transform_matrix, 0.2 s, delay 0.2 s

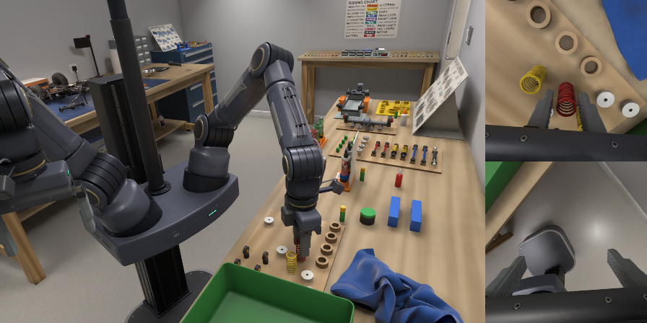R 310 -379 254, 0 1 -100, -39 -92 -1, 110. L 518 53 50, 0 0 -100, 82 -57 0, 34. Base. Camera 854 -449 589, -64 62 -45, 72 69 -7
right matrix: 0.922 -0.386 0.002 0.310 -0.386 -0.922 0.008 -0.379 -0.001 -0.008 -1.000 0.254; gripper: 0.110
left matrix: 0.568 0.823 -0.001 0.518 0.823 -0.568 0.000 0.053 -0.001 -0.001 -1.000 0.050; gripper: 0.034
base: 0.000 0.000 0.000

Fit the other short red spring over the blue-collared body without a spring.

right matrix: 0.922 -0.386 0.002 0.310 -0.386 -0.922 0.008 -0.380 -0.001 -0.008 -1.000 0.254
left matrix: 0.568 0.823 -0.001 0.518 0.823 -0.568 0.000 0.052 0.000 0.000 -1.000 0.050; gripper: 0.028
